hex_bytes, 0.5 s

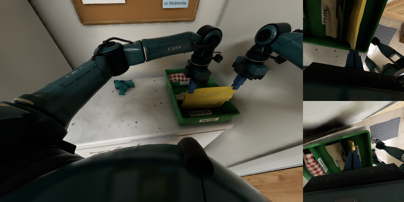R 389 322 370, 1 100 -6, 9 -6 -99, 2. L 177 326 347, 1 100 -7, 11 -7 -99, 2. Base. Camera 509, 0 75 66, 100 0 0

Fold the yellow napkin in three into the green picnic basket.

7FC7E181A7EB8077FDF418047DC81C7F97F4802F39800800800
